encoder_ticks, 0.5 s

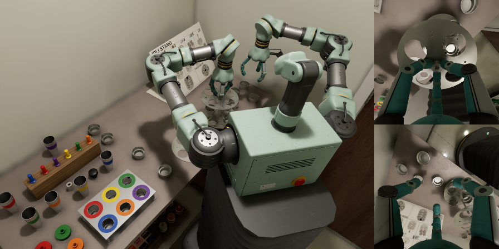R joints 108 31 -98 89 -112 112 69, 537 -167 216, 0 0 -100, -66 76 0, 74, tips 0 -45 147, 39 23 146, -39 23 146. L joints 98 18 -83 104 -122 120 -28, 444 29 191, 0 0 -100, 29 -96 0, 17, tips 0 17 146, 14 -8 147, -15 -8 146. Torso joints 355. Base. Camera -440 409 969, 67 -18 -72, -22 -98 4
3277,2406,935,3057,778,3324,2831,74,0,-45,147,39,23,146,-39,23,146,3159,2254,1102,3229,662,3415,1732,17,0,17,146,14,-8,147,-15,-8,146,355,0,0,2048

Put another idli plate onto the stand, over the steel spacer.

3277,2406,935,3057,778,3324,2831,74,0,-44,146,39,23,146,-40,23,146,3154,2213,1090,3165,654,3398,1717,2,0,4,139,-2,2,137,1,3,137,355,0,0,2048
